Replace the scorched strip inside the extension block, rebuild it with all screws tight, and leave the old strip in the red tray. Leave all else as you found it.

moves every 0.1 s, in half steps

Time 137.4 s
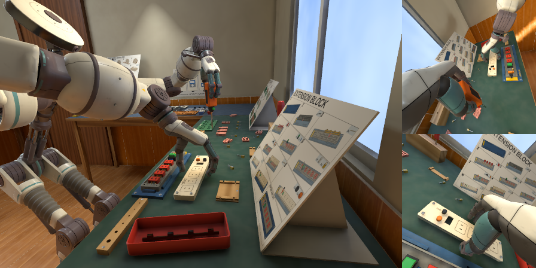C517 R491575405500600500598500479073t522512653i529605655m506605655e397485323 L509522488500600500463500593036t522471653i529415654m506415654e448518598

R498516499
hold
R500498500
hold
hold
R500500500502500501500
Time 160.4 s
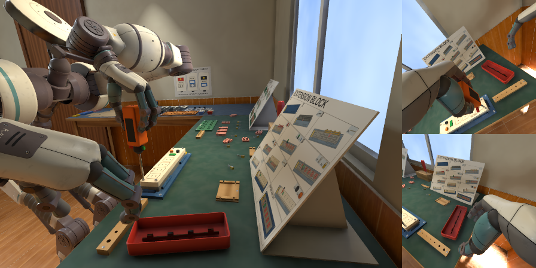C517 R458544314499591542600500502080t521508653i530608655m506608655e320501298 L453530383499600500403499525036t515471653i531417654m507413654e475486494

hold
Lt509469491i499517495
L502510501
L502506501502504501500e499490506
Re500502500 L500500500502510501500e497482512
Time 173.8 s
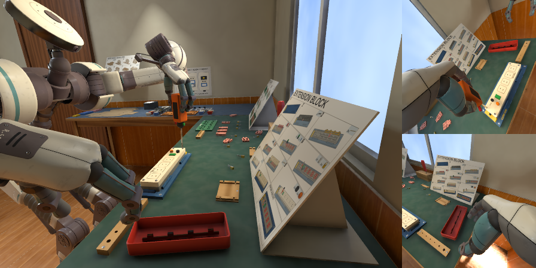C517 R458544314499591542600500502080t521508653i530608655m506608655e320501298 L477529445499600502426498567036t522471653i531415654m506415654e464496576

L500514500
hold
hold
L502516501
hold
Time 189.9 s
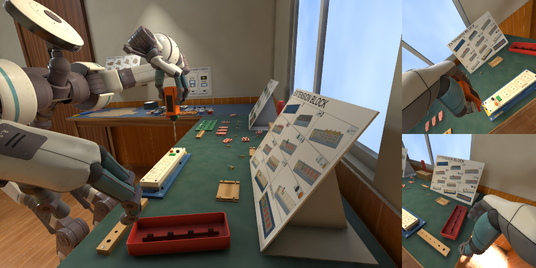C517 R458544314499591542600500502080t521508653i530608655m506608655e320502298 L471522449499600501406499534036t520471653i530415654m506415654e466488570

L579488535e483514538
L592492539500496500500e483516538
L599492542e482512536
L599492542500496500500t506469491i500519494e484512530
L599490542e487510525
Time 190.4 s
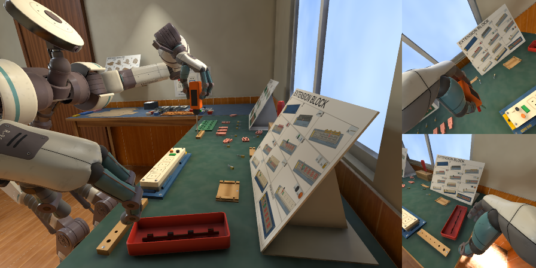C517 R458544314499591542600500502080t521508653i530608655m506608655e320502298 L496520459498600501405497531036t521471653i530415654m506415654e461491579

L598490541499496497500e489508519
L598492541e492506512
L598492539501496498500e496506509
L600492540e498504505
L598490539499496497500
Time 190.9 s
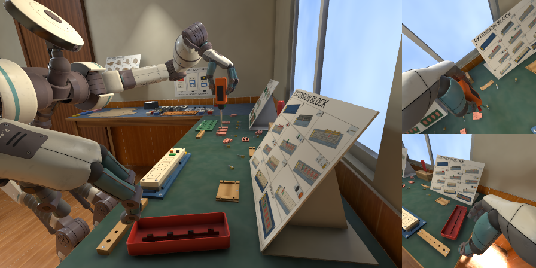C517 R458544314499591542600500502080t521508653i530608655m506608655e320501298 L522518470497600501404497528036t522471653i531415654m506415654e460493582

L598490541499496497500
L598490541
L598490539501496498500
L598490539e510494483
L598492539499496497500e512492479
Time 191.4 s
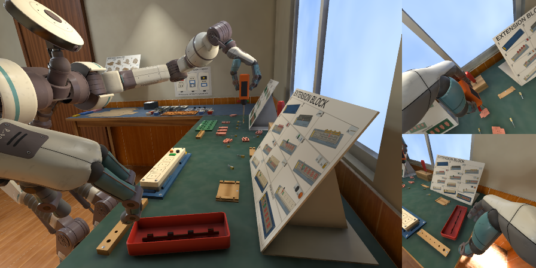C517 R458544314499591542600500502080t521508653i530608655m506608655e320501298 L549516482497600501403497525036t522472653i531415654m506416654e462494579

L598490539499496497500t503468491i499519495e514494473
L599488538501496498500
L600490536
L600496527501496498500
L592500510
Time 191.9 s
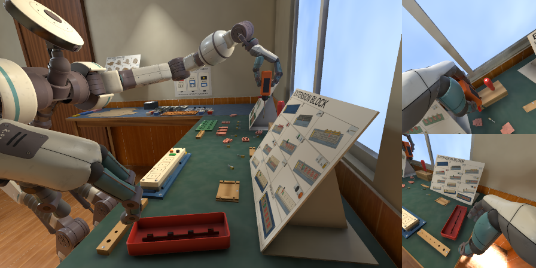C517 R458544314499591542600500502080t521508653i530608655m506608655e320501298 L576514492497600500403497522036t522471653i530414655m506415654e468493568

L577502495500498496500e525490439
L553506489
L531508490502498496500
L514514493t502470491i499520494
L506520496
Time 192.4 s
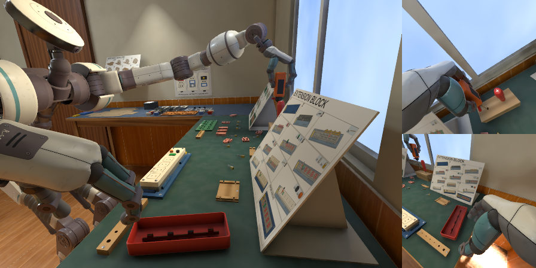C517 R458544314499591542600500502080t521508653i530608655m506608655e320502298 L589517491497600501402497521036t522471653i530414655m506415654e472492556

hold
L501502498
hold
hold
hold
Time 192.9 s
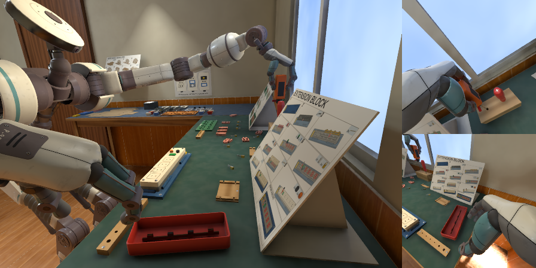C517 R458544314499591542600500502080t521508653i530608655m506608655e320502298 L590519491498600501402498521036t522471653i529414655m506415654e472493556

hold
hold
L497508501498500499500
L496522500496500498500
L497538501
L499548502
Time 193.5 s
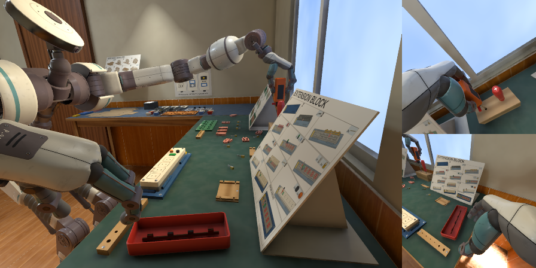C517 R458544314499591542600500502080t521508653i530608655m506608655e320502298 L589524491499600499402499521036t522471653i529414655m506415654e472496559

L499552502
L498550499e498520510
L499540497t501470491m500510496e497512507
L498528499
L500522500
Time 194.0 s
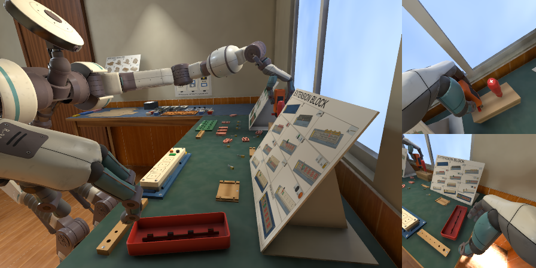C517 R458544314499591542600500502080t521508653i530608655m506608655e320501298 L589536491499600499402499521036t521471653i529414655m506415654e471501561

L500516500
L500506500
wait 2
L500500500t501484497i500510498m500505498
Lt501500500i500501500m500501500
Lt500501500i500499500m500499500
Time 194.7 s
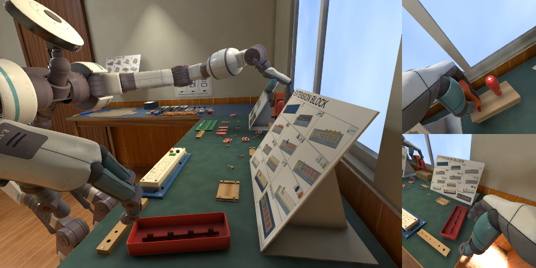C517 R458544314499591542600500502080t521508653i530608655m506608655e320501298 L589538491499600499402499521038t521473653i529414655m506414655e471503561

hold
Lt500500499i500499500m500499500
Li500499500m500499500
Lt500504500i500495500m500495500
Lt500507500i500492500m500492500
Lt500510501i500490500m500490500
Lt500510500i500490500m500489500
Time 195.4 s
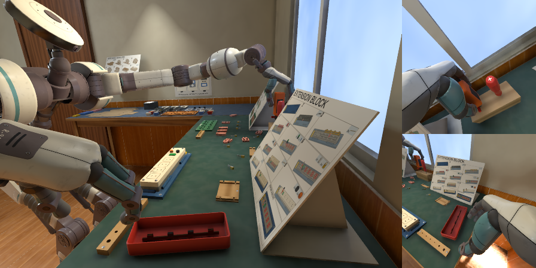C517 R458544314499591542600500502080t521508653i530608655m506608655e320501298 L589538491499600499402499521055t521480653i529405655m506405655e471503562

Lt501508500i500492500m500491500
hold
hold
hold
hold
hold
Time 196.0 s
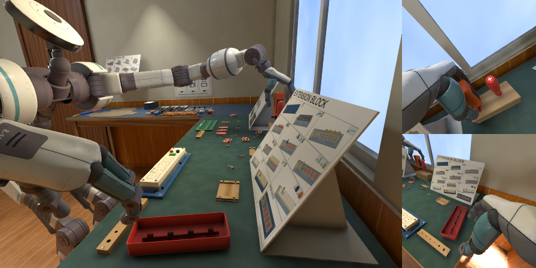C517 R458544314499591542600500502080t521508653i530608655m506608655e320501298 L589538491499600499402499521070t522488653i529397655m506397655e471503562

L500480500t500502500i500497500m500497500
L500458500t500506500i500494500m500494500
L500432500t500509500i500491500m500491500
L500420500i500493500e502464486
L498426499e501460487
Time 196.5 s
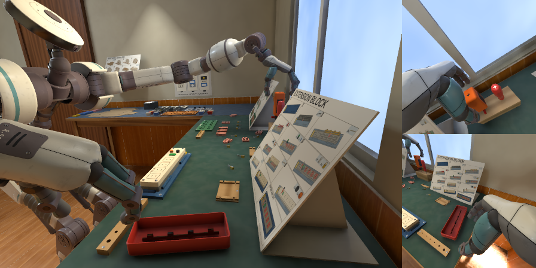C517 R458544314499591542600500502080t521508653i530608655m506608655e320501298 L589523491499600499402499521088t521496653i530388655m505388655e471497560

L494440499
L485460504
L473470507
L450478513
L434480515
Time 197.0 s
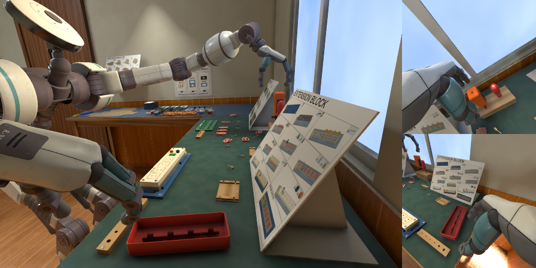C517 R458544314499591543600500502080t521508653i530608655m506608655e320502298 L581514493499600499402500521089t522497653i530387655m505387655e469493564

L436484515
L451488511e480496539
L473496506e488492521
L491500500
hold
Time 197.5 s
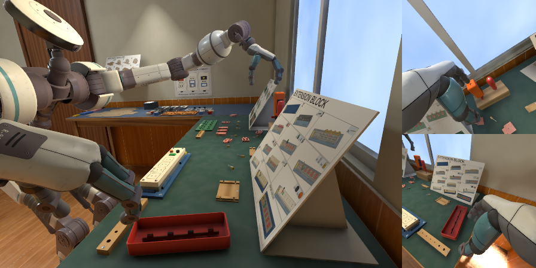C517 R458544314499591542600500502080t521508653i530608655m506608655e320501298 L572512495499600499402499521089t521497653i530387655m505387655e465492573

hold
hold
hold
hold
hold
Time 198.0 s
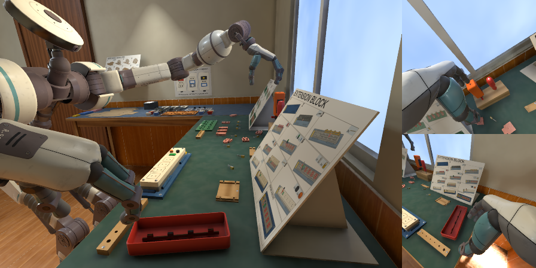C517 R458544314499591542600500502080t521508653i530608655m506608655e320501298 L572512495499600499402499521089t521497653i530387655m505387655e465492573

hold
hold
hold
hold
hold
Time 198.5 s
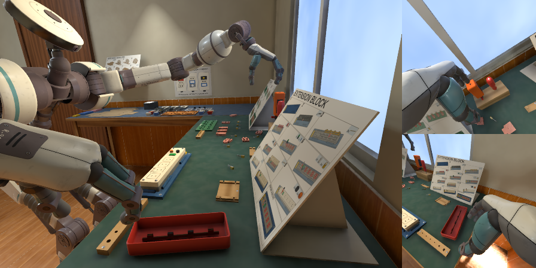C517 R458544314499591542600500502080t521508653i530608655m506608655e320501298 L572512495499600499402499521089t521497653i530387655m505387655e465492573

done
